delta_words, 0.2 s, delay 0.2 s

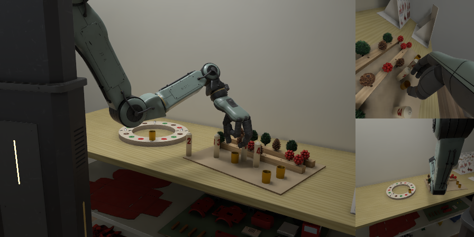R 216 415 1219, -1 100 0, 72 0 -69, 39, tips 19 27 149, 31 86 150, 8 85 150, -13 48 80. Base. Camera 506, 0 26 96, 100 -1 0

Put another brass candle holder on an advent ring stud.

R down 18 away 1 tipaway 0 close 1t500501500r500500500 B500500500
